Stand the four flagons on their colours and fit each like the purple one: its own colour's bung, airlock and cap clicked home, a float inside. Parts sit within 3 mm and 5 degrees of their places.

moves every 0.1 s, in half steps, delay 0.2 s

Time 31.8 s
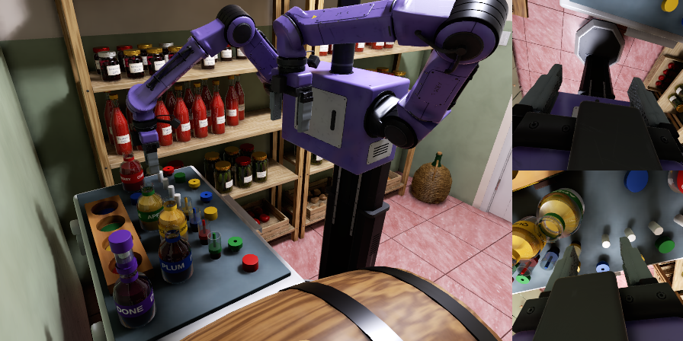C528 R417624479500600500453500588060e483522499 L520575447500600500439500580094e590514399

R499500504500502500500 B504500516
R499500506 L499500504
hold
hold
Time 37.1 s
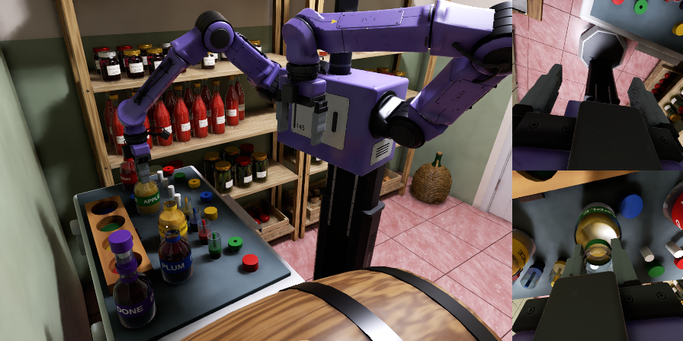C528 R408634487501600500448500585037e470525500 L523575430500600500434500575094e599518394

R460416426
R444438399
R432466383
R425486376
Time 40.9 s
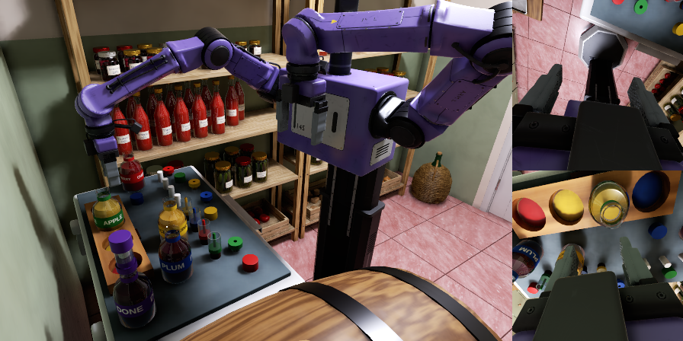C528 R404617453499600499446500584060e473532491 L523575430500600500434500575094e599518394

R631516479500494498500e556442517
R629518479500494498500e539444533
R615524479500494498500e530460525
R588530484e516478515
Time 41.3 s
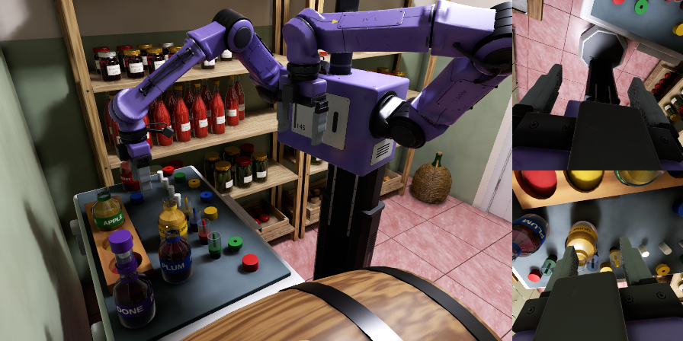C528 R426619449499600500443500582060e484522492 L523575429500600500434500575094e599518394

R555530489e505494505
R527520494e497500504
Re498500502
hold
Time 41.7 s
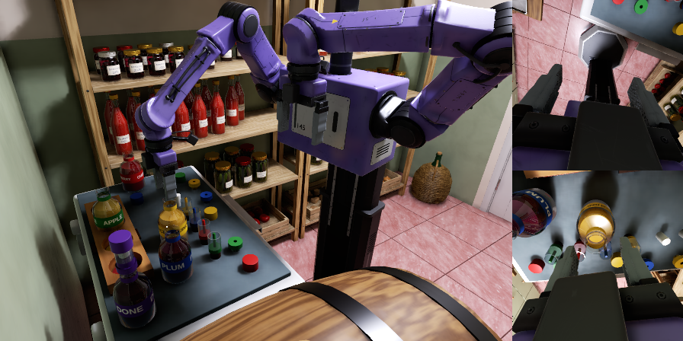C528 R438624447500600500442499581060e487519494 L523575429500600500434500575094e599518394

hold
hold
R500500500
hold
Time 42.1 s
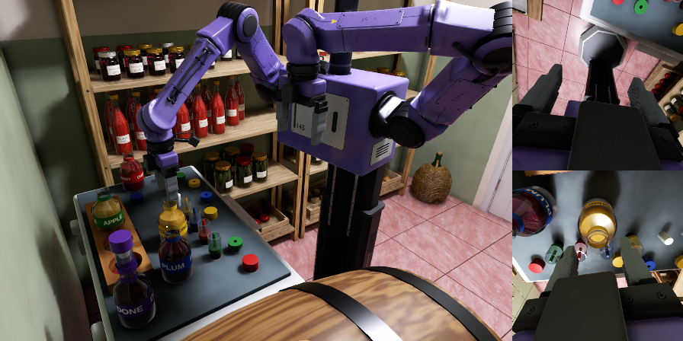C528 R438624447500600500442500581060e486519494 L523575430500600500434500575094e599518394

R498502502
hold
hold
hold
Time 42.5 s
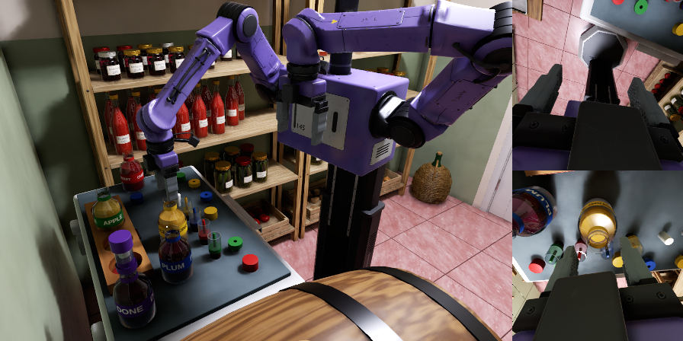C528 R438624447500600500442500581060e486519494 L523575430500600500434500575094e599518394

hold
R502520500
R502540500
R502558500
R500558500500498500487
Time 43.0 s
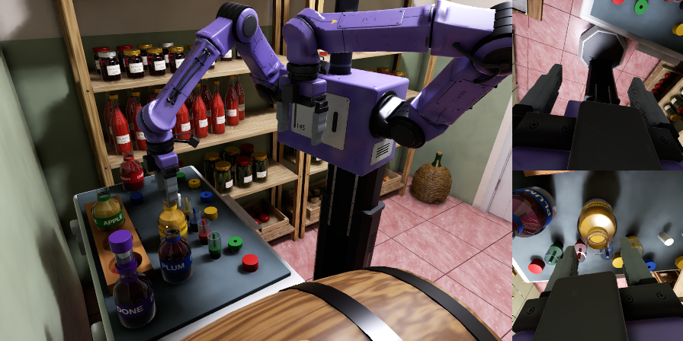C528 R438628447500600500442500581060e485520493 L523575430500600500434500575094e599518394

R498544500
R500526500
hold
hold
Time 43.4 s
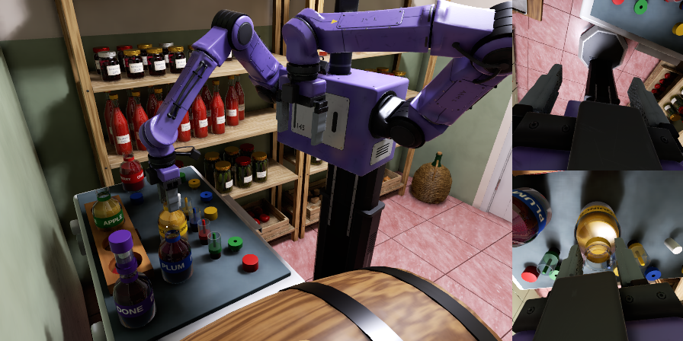C528 R438635447500600501441500581047e483524490 L523575429500600500434500575094e599518394

hold
R500500500500500500473
hold
hold
